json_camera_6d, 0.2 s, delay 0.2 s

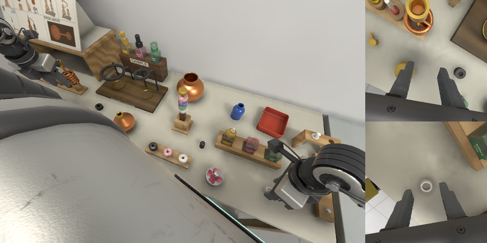R 256 188 419, 0 54 84, 74 -57 37, 42. L -448 -142 550, 3 35 94, 100 8 -6, 38. Base. Head 37 57. Camera 501, 0 -54 -84
{"right": {"position": [0.256, 0.188, 0.419], "rotation": [-0.676, -0.618, 0.401, 0.736, -0.567, 0.369], "gripper": 0.042}, "left": {"position": [-0.448, -0.142, 0.550], "rotation": [0.091, -0.932, 0.350, 0.995, 0.077, -0.056], "gripper": 0.038}, "base": [0.000, 0.000, 0.000], "head": [0.645, 0.997]}

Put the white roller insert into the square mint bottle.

{"right": {"position": [0.256, 0.188, 0.419], "rotation": [-0.677, -0.617, 0.401, 0.736, -0.567, 0.369], "gripper": 0.042}, "left": {"position": [-0.536, -0.132, 0.596], "rotation": [-0.454, -0.852, 0.263, 0.884, -0.392, 0.254], "gripper": 0.038}, "base": [0.000, 0.000, 0.000], "head": [0.644, 0.997]}
